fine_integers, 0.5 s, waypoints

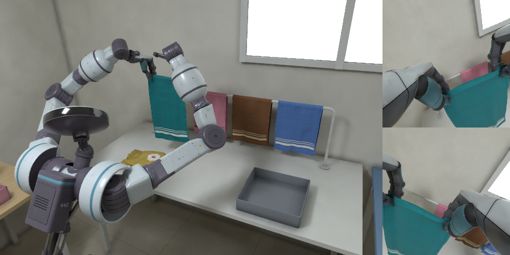R 803 -119 1337, 21 21 -96, 98 -1 21, 0, tips 21 49 153, 30 66 154, 6 65 154. L 804 67 1337, 20 -21 -96, -98 0 -21, 0, tips 22 -48 153, 30 -66 154, 6 -61 155. Base. Camera -558 -914 1816, 79 43 -44, 46 -89 -4
80258,-11886,133704,-21826,-22085,-4705,0,2130,4899,15260,2999,6640,15442,589,6518,15416,80401,6735,133676,21685,-22255,4614,0,2190,-4756,15268,2967,-6643,15398,623,-6148,15479,0,0,0

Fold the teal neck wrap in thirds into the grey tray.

80301,-11967,133617,-21860,-22135,-4816,20,2266,5772,14969,2996,5977,15250,617,6346,15306,80430,6648,133659,21772,-22206,4812,4,2270,-5691,14980,2942,-6127,15215,652,-5712,15274,0,-4285,0
